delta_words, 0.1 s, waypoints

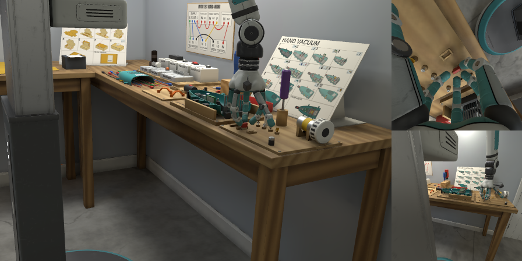R 157 290 1171, 0 100 0, -48 0 88, 92, tips 0 -123 124, 21 -7 147, 10 14 147, -13 18 149, -21 -7 147. Base. Camera 1179, 1 27 96, 100 -4 0

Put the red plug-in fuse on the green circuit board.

R down 5 close 4t500500500i500500500m499498499r502497499l499500500 B500499500
